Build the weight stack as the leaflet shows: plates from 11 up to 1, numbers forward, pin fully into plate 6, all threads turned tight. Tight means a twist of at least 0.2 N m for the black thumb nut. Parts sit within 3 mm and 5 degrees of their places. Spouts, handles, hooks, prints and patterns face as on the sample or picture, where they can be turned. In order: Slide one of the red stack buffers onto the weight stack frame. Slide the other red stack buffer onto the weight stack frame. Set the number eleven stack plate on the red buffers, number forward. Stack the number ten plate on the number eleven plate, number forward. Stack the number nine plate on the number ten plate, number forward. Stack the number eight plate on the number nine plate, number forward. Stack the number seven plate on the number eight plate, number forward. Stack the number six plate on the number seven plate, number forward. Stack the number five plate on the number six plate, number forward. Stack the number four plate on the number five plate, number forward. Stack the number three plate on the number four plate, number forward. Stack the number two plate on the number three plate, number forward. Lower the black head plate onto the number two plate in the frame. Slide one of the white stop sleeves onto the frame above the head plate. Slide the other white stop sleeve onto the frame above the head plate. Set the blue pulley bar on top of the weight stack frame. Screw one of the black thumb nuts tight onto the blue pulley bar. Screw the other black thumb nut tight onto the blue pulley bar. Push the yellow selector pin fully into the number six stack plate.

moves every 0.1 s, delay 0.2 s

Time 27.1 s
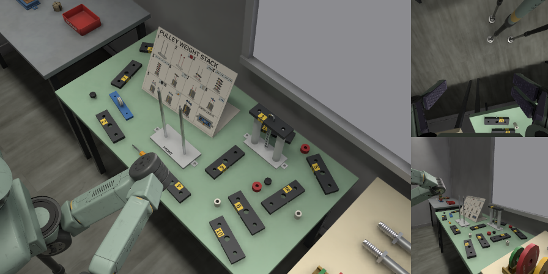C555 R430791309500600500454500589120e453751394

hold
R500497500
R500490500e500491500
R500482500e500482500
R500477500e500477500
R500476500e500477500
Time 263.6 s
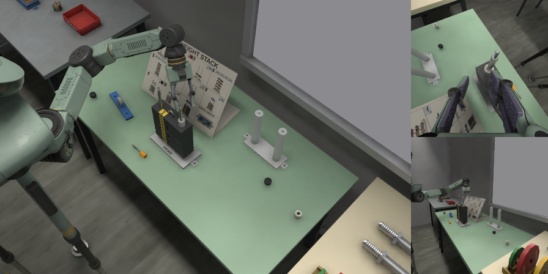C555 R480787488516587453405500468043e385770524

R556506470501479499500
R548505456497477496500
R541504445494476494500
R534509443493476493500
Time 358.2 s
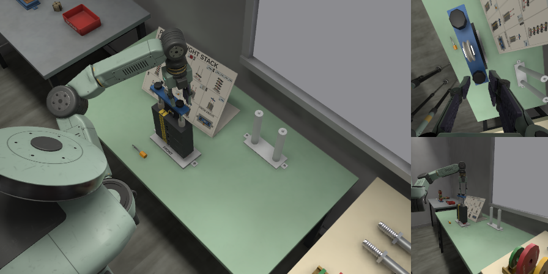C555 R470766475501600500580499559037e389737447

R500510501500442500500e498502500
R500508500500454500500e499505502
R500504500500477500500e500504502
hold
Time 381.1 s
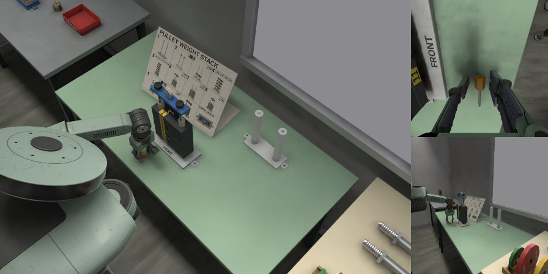C555 R428850474491599509431500428041e354772430

R500500500500500500460
hold
hold
hold
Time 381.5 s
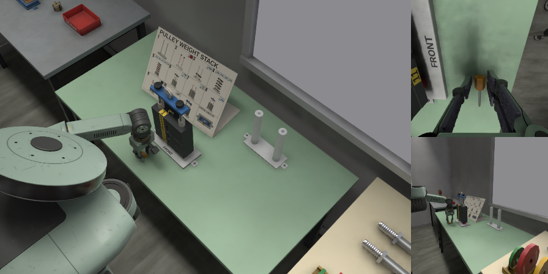C555 R428850474491599509431500428023e354772430

hold
hold
hold
hold
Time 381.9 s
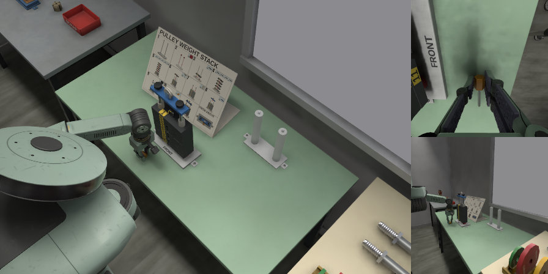C555 R428850474491599509431500428020e354772430

hold
hold
R500489500
R501478500500501500500
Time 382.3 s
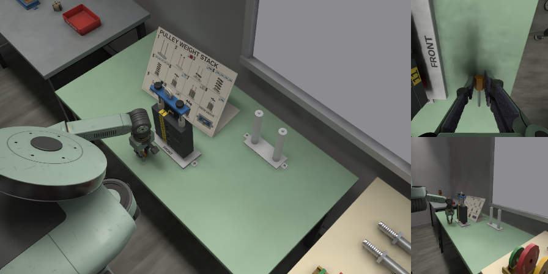C555 R428850474491599509431500428020e354772430

R503466499500505500500
R506461498499511500500
R512461497499523500500
R517467495500535500500e503491501
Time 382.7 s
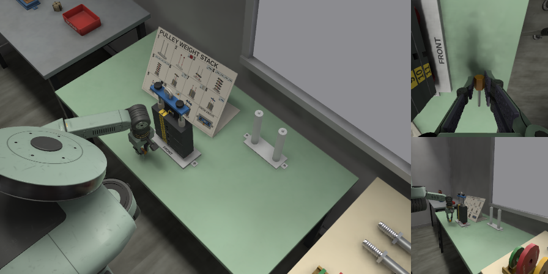C555 R429839474492599509427500431020e354765428

R517472493500544500500
R513476491500548500500
R508480490500549500500
R505483488500549500500
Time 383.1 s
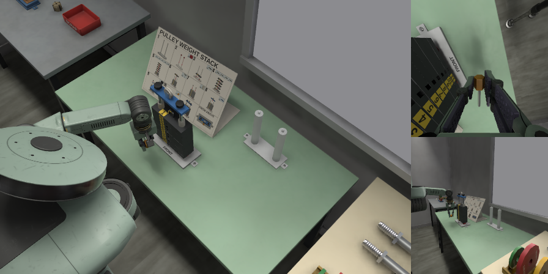C555 R435826471497599512403500477020e354761427

R501489487499547500500
R499495489499543500500
R500501493500535500500
R503506498500528500500
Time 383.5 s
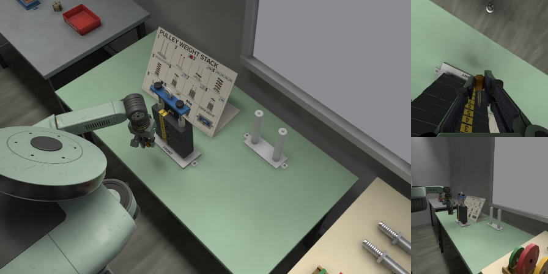C555 R437820466505599511410500544020e350764423

R506509503500517500500
R507510506500508500500
R505506504500502500500
hold
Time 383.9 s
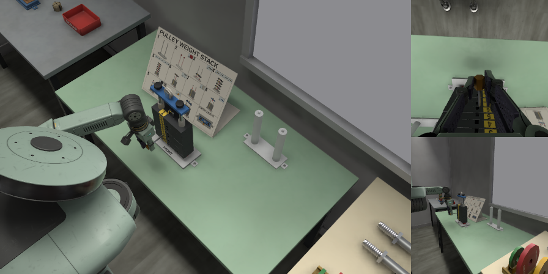C555 R439823466509599508431500572020e351768425

R500500500
hold
hold
R503500503
R506500505
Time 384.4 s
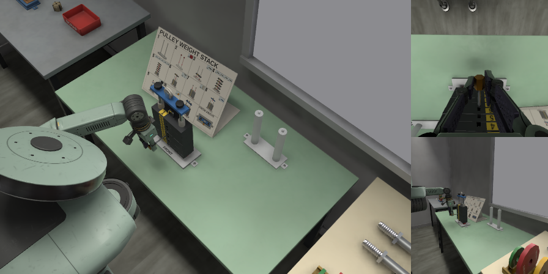C555 R439823467509599508431500572020e351769425

R507500506
R505500505
R504500504
R504500503
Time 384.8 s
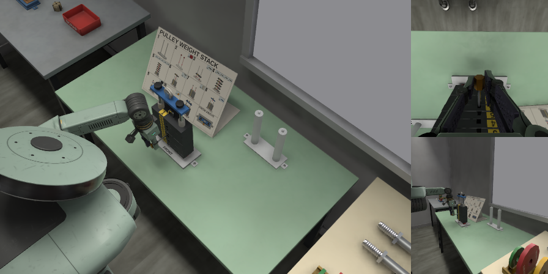C555 R442823469509599508431500572020e353768428

hold
hold
hold
R506500506
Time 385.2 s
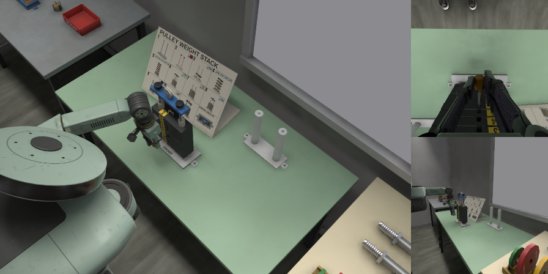C555 R442823470509599508431500572020e354768429

R511500511
R514500514
R513501513
R512501512
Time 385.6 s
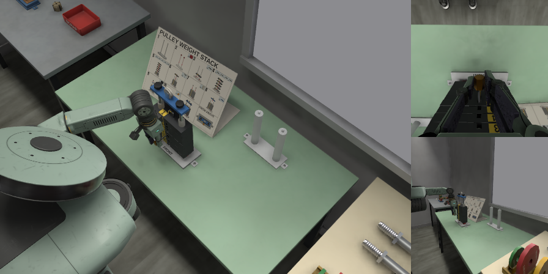C555 R446823473508599507431500572020e357768433

R510501510
R506501506
hold
hold
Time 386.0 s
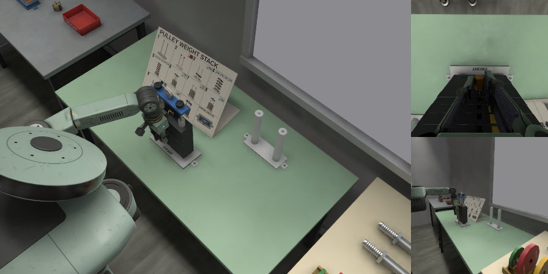C555 R449824476509599508431500572020e361768437

R501501501500500500510
hold
hold
hold
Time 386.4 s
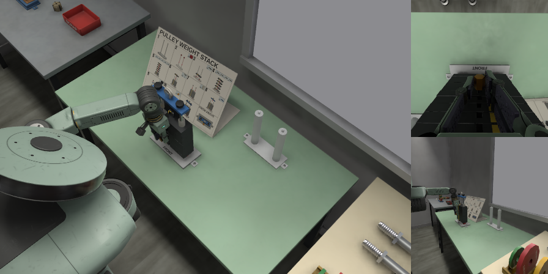C555 R450824477509599508431500572028e361768437

R499500499
R493500494
R487500488
R483499484
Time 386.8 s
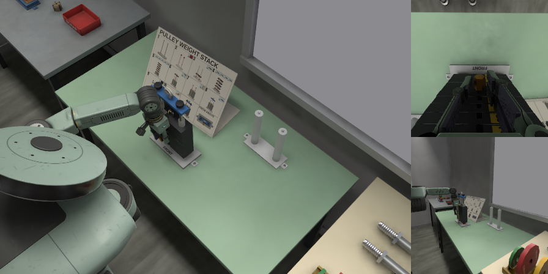C555 R448824475509599508431500572030e360768436

R484499482
R494498482
R506497485500500500500
R511498493
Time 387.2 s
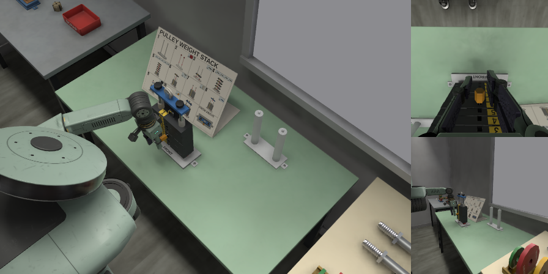C555 R443823468509599508431500572030e354768429

R510499500
R508500505
R507500506
R507500507
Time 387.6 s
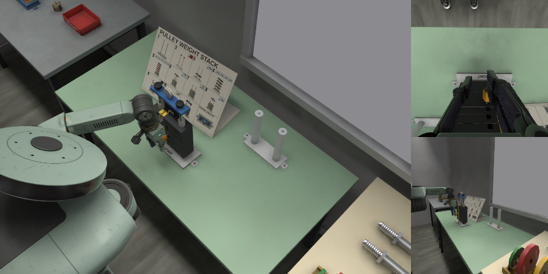C555 R447823467508599508431500572030e357767432

R506500506
R504500504
hold
hold
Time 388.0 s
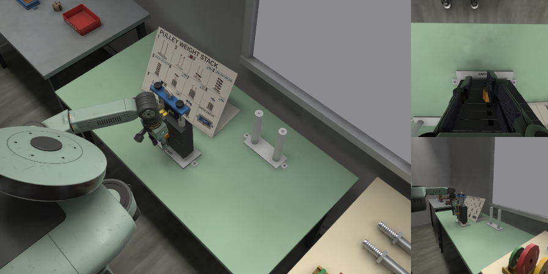C555 R449823469508599507431500572030e359767434

R495499495
R487498489501500499526
R482491487
R481481491
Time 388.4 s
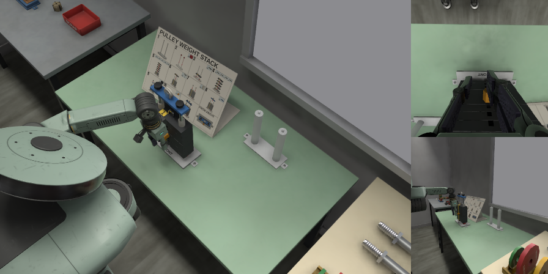C555 R446822467509599508431500572031e356767431

R481472495
R482470498
R486475499
R491484500
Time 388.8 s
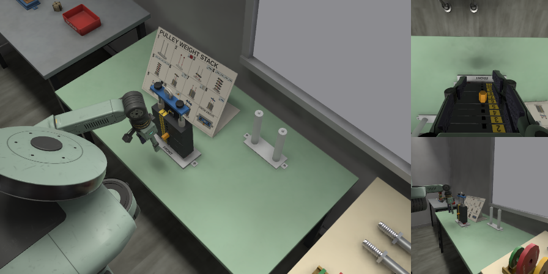C555 R438812464509599509431500572056e351763423

R496492500
hold
R500500500
hold
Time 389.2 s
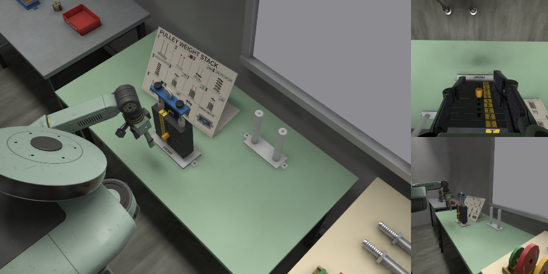C555 R436808464509599508431500572056e350762421

hold
hold
hold
hold
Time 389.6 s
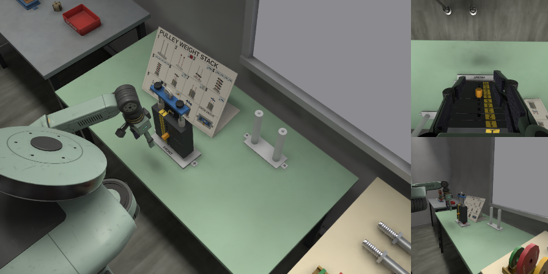C555 R436808464509599508431500572056e350762421

hold
hold
hold
hold
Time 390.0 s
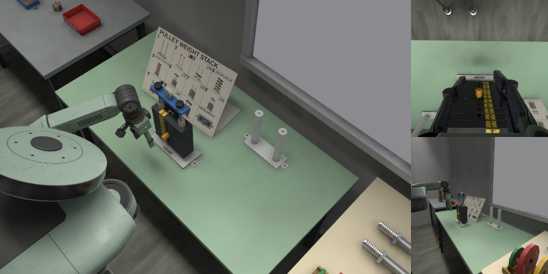C555 R436808464509599508431500572056e350762421

done
